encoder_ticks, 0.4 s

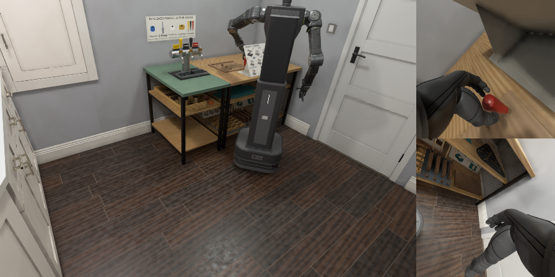R joints -40 13 0 84 0 -12 -1, 164 -299 660, -7 -19 -98, 99 13 -10, 81, tips 13 -10 103, 18 89 104, 3 90 105, -11 90 102, -24 88 86. L joints 59 45 -95 59 122 -28 -58, 572 290 856, 0 0 -100, -71 70 0, 40, tips 12 -13 104, 20 -66 106, 5 -66 106, -8 -34 56, -18 -33 50. Torso joints 862. Base. Camera -2037 60 1515, 82 18 -55, 25 -97 5
1594,2194,2048,2999,2052,1917,2039,81,13,-10,103,18,89,104,3,90,105,-11,90,102,-24,88,86,2720,2560,970,2715,3439,1734,1387,40,12,-13,104,20,-66,106,5,-66,106,-8,-34,56,-18,-33,50,862,0,0,2048

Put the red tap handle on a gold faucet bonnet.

1594,2194,2048,2999,2052,1917,2039,81,13,-10,103,18,89,104,3,90,105,-11,90,102,-24,88,86,2702,2547,986,2691,3446,1734,1365,40,12,-13,105,20,-65,105,5,-66,106,-8,-33,56,-18,-33,51,862,0,0,2048
